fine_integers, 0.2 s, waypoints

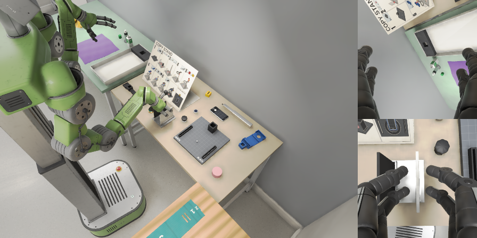R 520 -11 117, 49 8 -87, 17 -99 0, 26, tips 18 -21 147, 18 21 147, -18 21 147, -18 -21 147. L 387 445 439, 61 10 -79, -76 38 -53, 126, tips 18 74 147, 18 -74 147, -18 -74 147, -18 74 147. Base. Camera 113 -837 1203, 32 53 -79, 86 -52 0
51976,-1076,11744,-29841,-2566,-7978,2552,1842,-2075,14669,1842,2077,14660,-1842,2078,14660,-1842,-2078,14660,38654,44511,43943,-14387,20671,-3683,12610,1842,7399,14658,1842,-7406,14654,-1842,-7406,14655,-1842,7406,14655,0,0,0

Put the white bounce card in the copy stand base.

52025,-1102,9743,-29827,-2571,-8007,2536,1842,-2051,14608,1842,2136,14629,-1842,2136,14629,-1842,-2136,14629,38644,44517,43945,-14382,20666,-3683,12610,1842,7402,14656,1842,-7410,14652,-1842,-7410,14652,-1842,7410,14652,0,1,0
